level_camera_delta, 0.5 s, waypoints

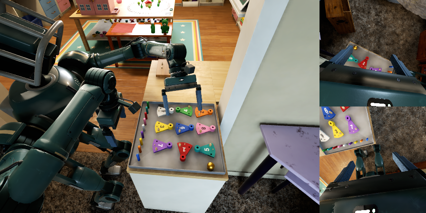R -163 483 348, 0 100 0, -9 0 -100, 110. L 67 476 419, 11 71 -69, -99 0 -16, 110. Base. Camera 801, -3 74 68, 100 4 0

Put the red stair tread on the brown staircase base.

R500500500 L496560499499490500486 B500500500
